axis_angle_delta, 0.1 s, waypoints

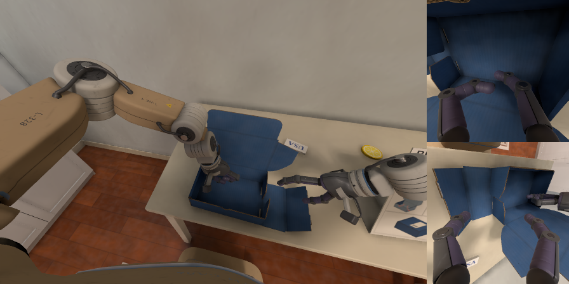R 373 -176 915, 10 58 -81, 4 81 58, 100, tips 0 -59 146, 0 58 147. L 399 44 839, 12 -27 -95, 4 96 -27, 0, tips 0 1 146, 0 -12 109. Base. Camera 121 16 1371, 65 15 -75, 22 -98 -1

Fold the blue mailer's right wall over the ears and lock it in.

right position: -1.4 4.3 -1.6; rotation: -0.79 -0.48 -0.37 0.8; gripper: 8.5; thumb: 0.0 0.4 0.1; index: 0.0 -0.9 0.1
left position: 0.5 0.4 -3.8; rotation: 0.45 0.88 -0.16 0.2; thumb: 0.0 -0.1 0.0; index: 0.0 0.0 0.0
base: 0.0 0.1 0.0
